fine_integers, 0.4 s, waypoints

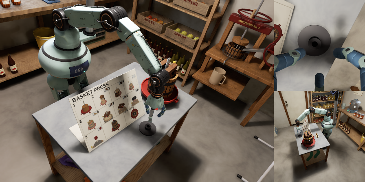R 666 51 859, 9 1 -100, 98 -17 8, 55, tips 0 -36 147, 31 18 146, -31 18 146. Base. Camera 960 -598 1634, -41 63 -66, 75 65 15
66636,5087,85938,23636,19906,1122,5543,0,-3595,14671,3101,1772,14624,-3070,1779,14643,0,0,0

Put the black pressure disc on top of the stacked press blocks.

66168,4546,79175,24139,20229,-114,5537,0,-3580,14668,3134,1778,14613,-3072,1806,14635,-8,7,0
